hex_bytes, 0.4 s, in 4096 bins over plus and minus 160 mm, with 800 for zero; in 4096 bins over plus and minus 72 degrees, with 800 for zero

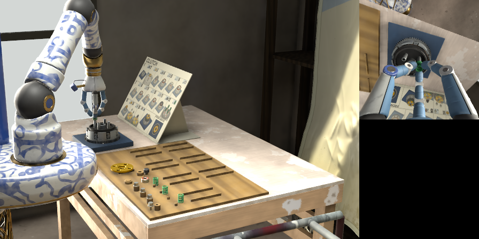R -321 587 2049, -1 100 0, -25 0 97, 13, tips 0 -14 147, 12 7 147, -13 8 146. Base. Camera 708, 0 29 96, 100 -1 0

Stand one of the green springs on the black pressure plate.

7FE80884A800800800FF880080080080B7F27FE800800800800800800
